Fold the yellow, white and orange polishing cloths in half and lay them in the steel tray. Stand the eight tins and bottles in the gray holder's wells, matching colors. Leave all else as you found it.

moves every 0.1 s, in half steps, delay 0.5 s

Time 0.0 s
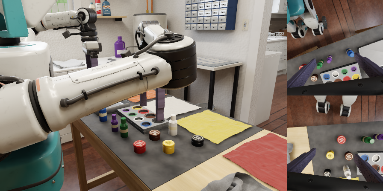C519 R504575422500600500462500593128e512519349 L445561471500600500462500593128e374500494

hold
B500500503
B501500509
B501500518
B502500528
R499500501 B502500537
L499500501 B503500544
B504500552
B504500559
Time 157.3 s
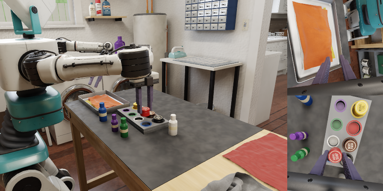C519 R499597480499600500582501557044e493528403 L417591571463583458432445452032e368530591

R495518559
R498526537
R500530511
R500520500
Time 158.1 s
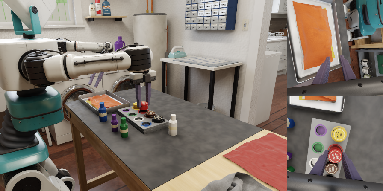C519 R497602506499600500582501557044e494530431 L417591571463583458432445452032e368530591

R500504500
R499508501499500499500
R499510501
R500510500
R501510499
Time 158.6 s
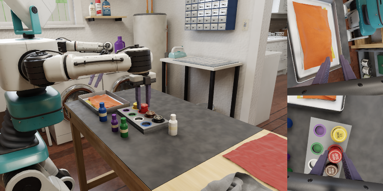C519 R497603506499600500582500557044e494531431 L417591571463583458432445452032e368530591

R501510499
R500508500
R500508500e500498500
R500510500e500498500
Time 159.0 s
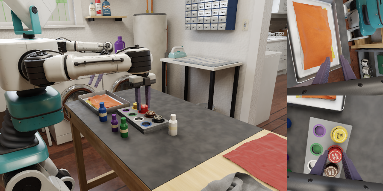C519 R497605506500600499582500557044e494531431 L417591571463583457432445452032e368530591

R500508500
hold
R500500500500500500497
hold
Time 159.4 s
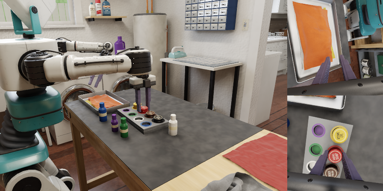C519 R497607506500600500582500557044e494532431 L417591571463583457432445452032e368530591

hold
R500500500500500500497
hold
hold
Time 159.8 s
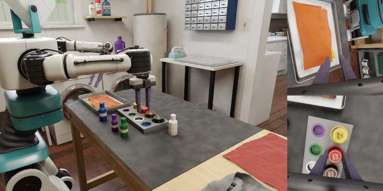C519 R497608506500600500582500557044e494532431 L417591571463583458432445452032e368530591

R500500500500500500512
hold
hold
hold
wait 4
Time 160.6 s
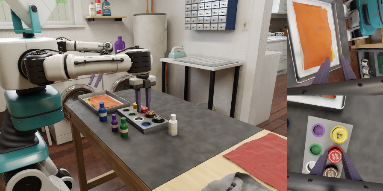C519 R497608506500600500582500557044e494532431 L417591571463583458432445452032e368530591

R500482500
R499464499501500501497
R494450494
R488446486
R474450467500500500497
R459460447
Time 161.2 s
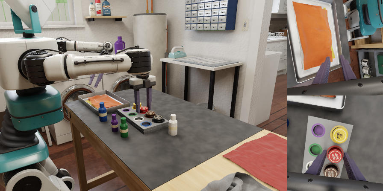C519 R497607506500600499582500557056e494532431 L417591571463583458432445452032e368530591

R454470439
R452480437
R452486437
R451490439
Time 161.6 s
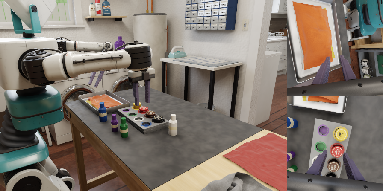C519 R495596503500600501582500557050e495528429 L417591571463583457432445452032e368530591

R452494440499500501497e491492452
R451498442
R445504442
R445512442
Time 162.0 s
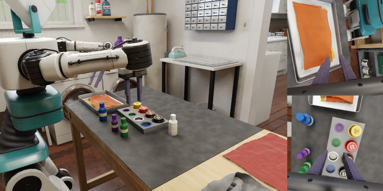C519 R485590490500600501582499557050e494525416 L417591571463583457432445452032e368530591

R455526454
R470542471
R484562485
R493574493
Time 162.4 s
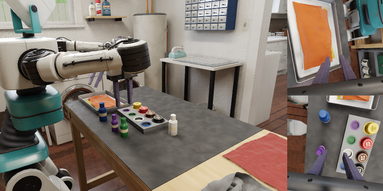C519 R474589476500600501582499557047e493524404 L417591571463583457432445452032e368530591

R497562497e501520504
R499542501
R500520503
R500506500
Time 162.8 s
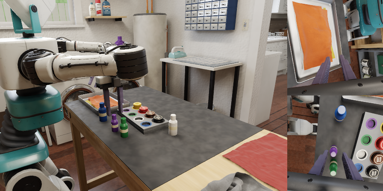C519 R465596467500600501582499557047e491527396 L417591571463583457432445452032e368530591

hold
hold
R500500500500500500497
hold
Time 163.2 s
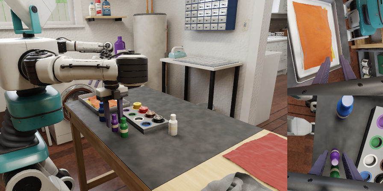C519 R465609467500600500582500557047e491532397 L417591571463583458432445452032e368530591

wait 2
R500500500500500500497
hold
R500500500500500500497
hold
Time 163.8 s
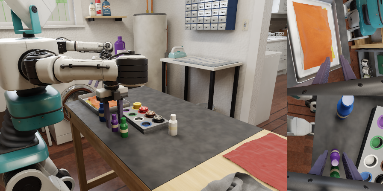C519 R465609467500600500582500557047e491532397 L417591571463583458432445452032e368530591

R501500501500500500497
hold
R500500500500500500497
hold
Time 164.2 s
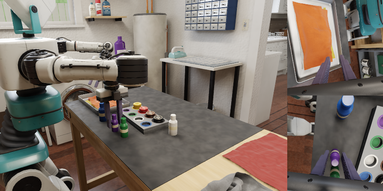C519 R465609467500600500582500557038e491532397 L417591571463583458432445452032e368530591

R500500500500500500497
hold
R500500500500500500497
hold
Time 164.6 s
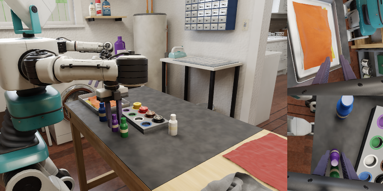C519 R465609467500600500582500557032e491532397 L417591571463583458432445452032e368530591

R500500500500500500497
hold
hold
hold
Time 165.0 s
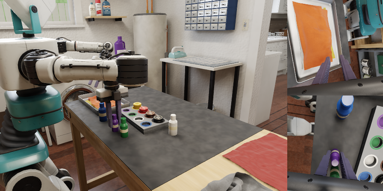C519 R465609467500600500582500557028e491532397 L417591571463583458432445452032e368530591

R500482500
R501462501
R504452510
R510452521
R519460546497500500500
R522472569
R521482576
R515490573e510486568
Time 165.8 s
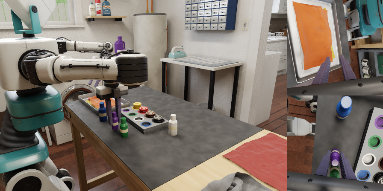C519 R465605467500600501582500557028e491531396 L417591571463583458432445452032e368530591

R513494573
R513496576
R511498575
R513500573
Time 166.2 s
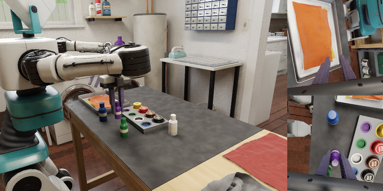C519 R468596477500600499582501557028e493527406 L417591571463583458432445452032e368530591

R513508573
R511520566
R506530539
R504532513
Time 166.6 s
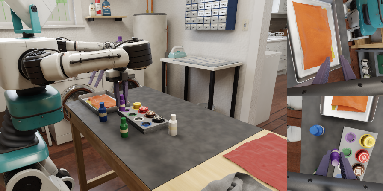C519 R471594494500600499582501557028e495525423 L417591571463583458432445452032e368530591

R501520501
hold
R499500499
R500500497
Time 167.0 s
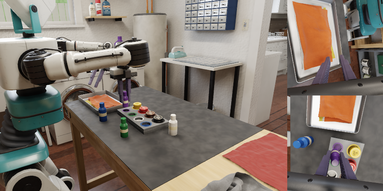C519 R474596510499600499582501557028e493526438 L417591571463583458432445452032e368530591

hold
R500504500503500500500
R500508500
R499510499
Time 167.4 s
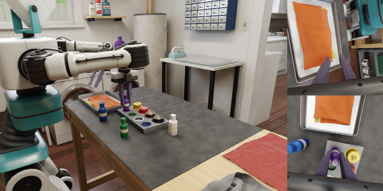C519 R474601511500600499582501557028e493528439 L417591571463583458432445452032e368530591

R500510500
R500510500
R500500500
hold
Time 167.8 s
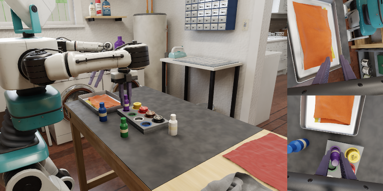C519 R474601511500600500582500557028e493529438 L417591571463583457432445452032e368530591

hold
hold
hold
hold
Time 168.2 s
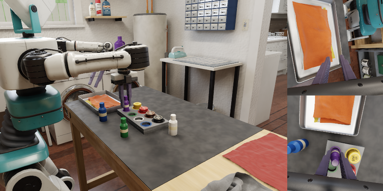C519 R474602511500600501582500557028e493529438 L417591571463583458432445452032e368530591

hold
R501498501
R500498503
R500502503
R500506503
R500510500
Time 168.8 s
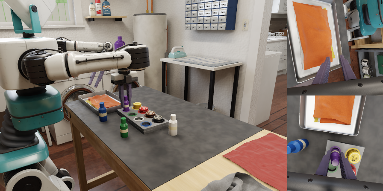C519 R474602511500600501582500557028e493529438 L417591571463583458432445452032e368530591

R500510500
R500508500
R500508500
R500510500
